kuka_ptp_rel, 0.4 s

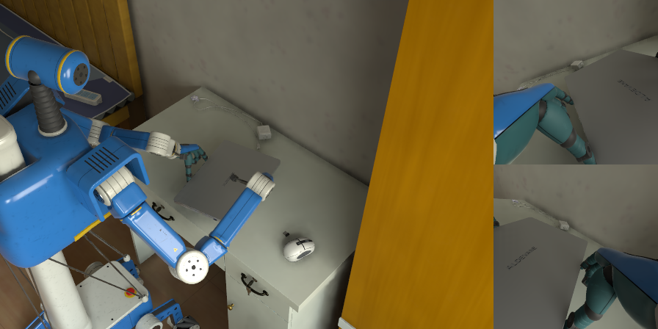R joints 6 43 6 102 64 -73 3, 534 -335 61, -7 34 -94, 98 18 0, 71, tips -1 -11 120, 10 106 123, 6 44 74. L joints 37 12 -59 110 1 -96 95, 478 -103 56, 10 -32 -94, -95 -31 0, 71, tips 9 12 122, 15 -103 124, 6 -44 75. Torso joints 543. Base. Camera -417 -1239 1523, 50 50 -71, 70 -71 -1

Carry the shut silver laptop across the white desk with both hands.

R: PTP_REL {A1 8.15, A2 -3.69, A3 -8.09, A4 -3.40, A5 -0.07, A6 -1.58, A7 -3.11}
R: GRIP(55.6)
L: PTP_REL {A1 -5.08, A2 4.83, A3 0.93, A4 7.88, A5 -4.04, A6 -6.85, A7 4.97}
L: GRIP(55.6)
L: SET_thumb({thumb_x 1.2, thumb_y -1.1, thumb_z -0.9})
